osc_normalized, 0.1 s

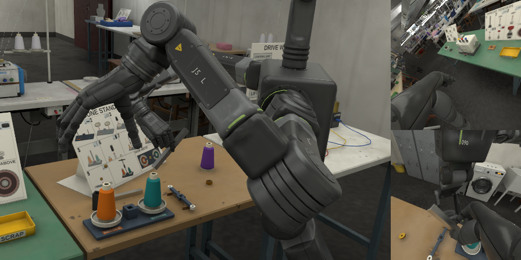R 336 -192 211, -32 -34 -89, -73 68 0, 3, tips 15 36 125, 15 62 126, 7 45 64, -10 43 57, -22 42 52. L 332 433 452, 0 -1 -100, -96 -29 1, 96, tips 15 12 123, 21 -106 124, 4 -106 125, -13 -107 122, -28 -104 102. Base. Camera 93 1070 711, 12 -94 -32, -99 -15 7

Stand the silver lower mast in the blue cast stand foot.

[0.018, 0.032, 0.047, -0.033, 0.038, -0.099, 1.00, 0.000, 0.000, 0.000, 0.000, 0.000, 0.000, 0.000, 0.000, 0.000, 0.000, 0.000, 0.000, 0.000, 0.000, 0.000, 0.000, 0.000, 0.000, 0.000, 0.000, 0.000, -1.00, 0.000, 0.000, 0.000, 0.000, 0.000, 0.000, 0.000, 0.000, 0.000, 0.000, 0.000, 0.000, 0.000, 0.000, 0.000, 0.000, 0.000, 0.000]
